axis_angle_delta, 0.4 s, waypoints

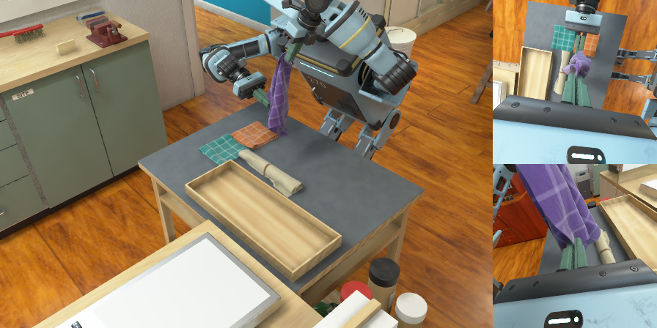R 500 76 1045, 0 95 -31, 100 0 -1, 2. L 476 158 1231, 18 -37 -91, -98 1 -20, 3. Base. Camera 1434 1128 1890, -48 -62 -62, -76 65 -6

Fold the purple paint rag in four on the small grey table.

right position: -0.4 -0.2 0.2; rotation: 0.24 -0.89 -0.38 0.3; gripper: 0.4
left position: -0.5 -0.1 0.2; rotation: -0.06 -0.75 0.66 0.5; gripper: 0.5
base: -9.7 -1.7 -0.2
